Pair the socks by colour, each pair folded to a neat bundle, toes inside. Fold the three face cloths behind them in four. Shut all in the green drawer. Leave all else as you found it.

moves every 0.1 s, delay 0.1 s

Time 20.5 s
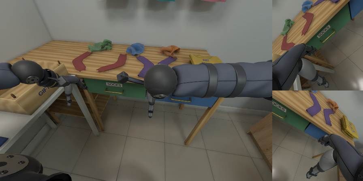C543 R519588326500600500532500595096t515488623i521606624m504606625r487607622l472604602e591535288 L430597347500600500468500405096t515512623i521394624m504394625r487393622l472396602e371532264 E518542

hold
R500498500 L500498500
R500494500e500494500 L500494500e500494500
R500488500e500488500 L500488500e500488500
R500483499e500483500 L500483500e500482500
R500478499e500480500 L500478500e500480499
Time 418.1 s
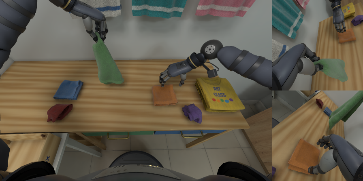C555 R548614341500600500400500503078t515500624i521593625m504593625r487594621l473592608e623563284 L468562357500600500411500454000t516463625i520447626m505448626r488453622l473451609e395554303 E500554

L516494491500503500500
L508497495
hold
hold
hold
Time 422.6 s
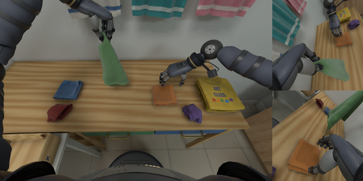C555 R548614341500600500400500503078t515500624i521593625m504593625r487594621l473592608e623563284 L472561354500600500410500456000t516463625i520447626m505448626r488453622l473451609e397554305 E500554

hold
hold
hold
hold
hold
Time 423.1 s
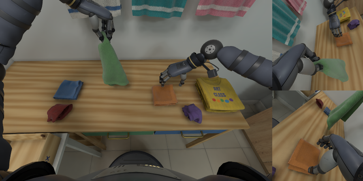C555 R548614341500600500400500503078t515500624i521593625m504593625r487594621l473592608e623563284 L472561354500600500410500456000t516463625i520447626m505448626r488453622l473451609e397554305 E500554

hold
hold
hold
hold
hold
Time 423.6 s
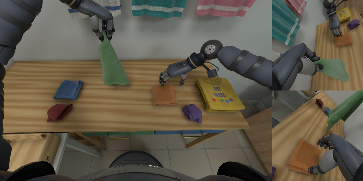C555 R548614341500600500400500503078t515500624i521593625m504593625r487594621l473592608e623563284 L472561354500600500410500456000t516463625i520447626m505448626r488453622l473451609e397554305 E500554

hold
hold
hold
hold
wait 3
L502503505500501500500
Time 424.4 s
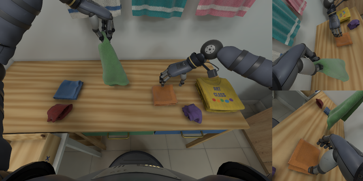C555 R548614341500600500400500503078t515500624i521593625m504593625r487594621l473592608e623563284 L472561354500600500410500456000t516463625i520447626m505448626r488453622l473451609e397554305 E500554

L504506512500502500500
L507510519500502500500
R500500500 L508512523500502500500
L509514525500503500500
L509515523
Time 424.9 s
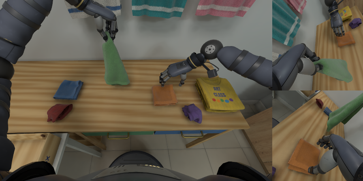C555 R548614341500600500400500503078t515500624i521593625m504593625r487594621l473592608e623563284 L475565363500600500409500459000t516463625i520447626m505449626r488453622l473451609e403555309 E500554

L508519514501503499500
L507522503501503499500
L505521490500502500500
L503519480500502500500
L501518475e484511489
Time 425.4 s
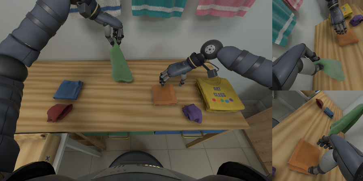C555 R548614341500600500400500503078t515500624i521593625m504593625r487594621l473592608e623563284 L479576365500600500407500464000t516463625i520447626m505449626r488453622l473451609e404561308 E500554

L501518475500502500500e485510489
L501518476e486510489
L501519478500502500500
L501520478
L501521478500502500500
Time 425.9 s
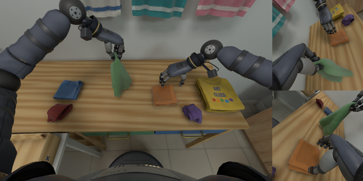C555 R548614341500600500400500503078t515500624i521593625m504593625r487594621l473592608e623563284 L480586353500600501406500467000t516463625i520447626m505449626r488453622l473451609e396567302 E500554

L501521478499502500500
L501521479499502500500
L501521479
L501521479500502500500
L501521479500502500500
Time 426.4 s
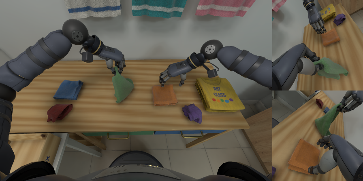C555 R548614341500600500400500503078t515500624i521593625m504593625r487594621l473592608e623563284 L480597341500600500405500470000t516463625i520447626m505449626r488453622l473451609e391573297 E500554

L501521479
L501521479500502500500
L501521479
L501522479499502500500
L501522479
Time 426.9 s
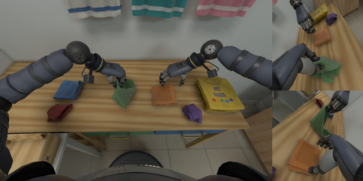C555 R548614341500600500400500503078t515500624i521593625m504593625r487594621l473592608e623563284 L481609330500600500404500473000t516463625i520447626m505449625r488453622l473451609e387578291 E500554

L501522479500502500500
L501522480500502500500
L501522480500502500500
L501521480500502500500e493505489
L500522480500502500500
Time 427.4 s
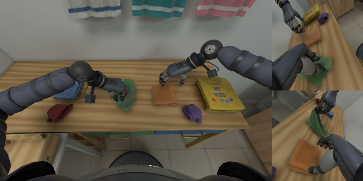C555 R548614341500600500400500503078t515500624i521593625m504593625r487594621l473592608e623563284 L481620319500600500403500476000t516463625i520447626m505449625r488453622l473451609e384583285 E500554

L500522480
L501520481500501500500
L501518484500502500500
L501514487
L500510491
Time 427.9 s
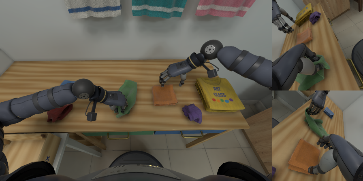C555 R548615341500600500400500503078t515500624i521593625m504593625r487594621l473592608e623563284 L481631310500600500402500479000t516463625i520447626m505449625r488453622l473451609e383587279 E500554

L500505495
hold
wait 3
Lt502470486i499518492m500506496r500498500l499498500
Lt500487494i500504498m499497499r499490501l499493501
Lt499506499i500489499m499486500r500485500l499481501
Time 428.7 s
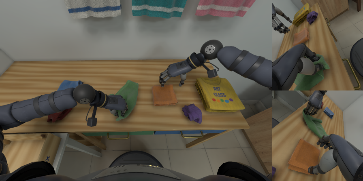C555 R548615341500600500400500503078t515500624i521593625m504593625r487594621l473592608e623563284 L481633308500600500402500479000t517463625i522447626m504448625r488451622l472450609e382587279 E500554

Lt498513500i499489499m500489500r500484500l500481500
Lt499515500i500485499m500486500
Lt499510500i500490500m500492500r500492500l501494499
Lt500503500i500496500
Lm500499500
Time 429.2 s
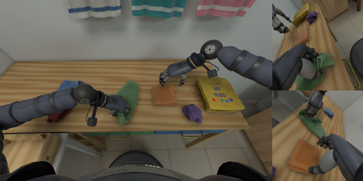C555 R548615341500600500400500503078t515500624i521593625m504593625r487594621l473592608e623563284 L481633308500600500402500479031t515476624i521430625m504431625r487432622l472429609e382587279 E500554

hold
hold
hold
hold
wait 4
L500490501t500506500i500494500m500494500r500494500l500494500
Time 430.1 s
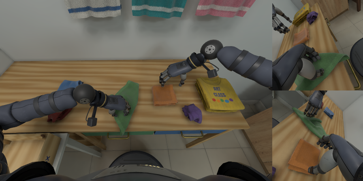C555 R548615341500600500400500503078t515500624i521593625m504593625r487594621l473592608e623563284 L481633308500600500402500479031t515476624i521431625m504430625r487430622l473428609e382587279 E500554

L498479502
L494469504
L489464507
L479469512500501500500
L469479516
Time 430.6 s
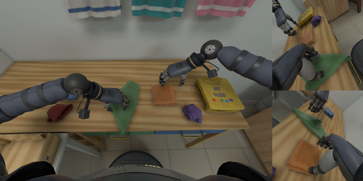C555 R548615341500600500400500503078t515500624i521593625m504593625r487594621l473592608e623563284 L476618311500600500402500480042t515482624i521425625m504424625r487424622l472423609e379579279 E500554

L463486518500501500500
L461489518500501500500
L461492519500502500500
L461495519500502500500
L461500520500502500500
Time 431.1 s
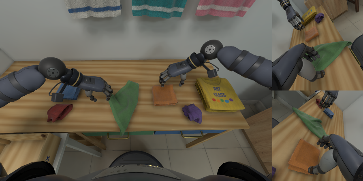C555 R548615341500600500400500503078t515500624i521593625m504593625r487594621l473592608e623563284 L456613321500600500402501482043t515482624i521425625m504424625r487424622l472423609e371571270 E500554

L461504520500502500500
L464505518
L469505516500501501500
L476505513500501501500
L483504509500501500500
